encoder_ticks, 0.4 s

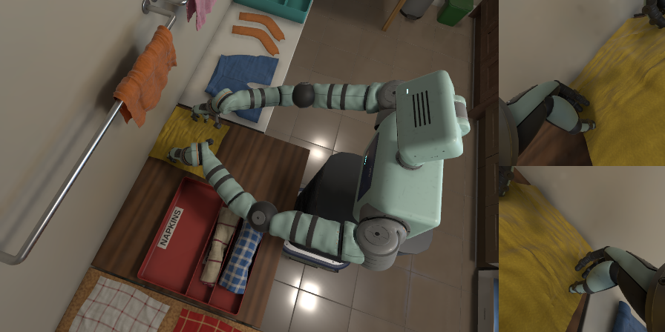R joints 70 19 -35 50 44 -73 59, 720 -113 20, 4 0 -100, 100 -4 4, 23, tips 10 23 107, 22 58 104, 1 59 105. L joints 78 19 -51 42 55 -64 56, 728 83 19, 3 0 -100, -100 4 -3, 27, tips 11 -19 105, 21 -59 108, 2 -59 107. Torso joints 202. Base. Camera 424 425 1024, 4 -38 -92, -95 -31 8
2847,2260,1646,2618,2544,1213,2719,23,10,23,107,22,58,104,1,59,105,2933,2261,1471,2522,2675,1323,2686,27,11,-19,105,21,-59,108,2,-59,107,202,0,0,2048

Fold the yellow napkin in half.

2856,2256,1646,2600,2546,1216,2711,50,11,8,106,19,70,104,3,70,105,2940,2254,1472,2500,2677,1334,2671,49,12,-9,104,19,-70,106,3,-70,105,202,0,0,2048
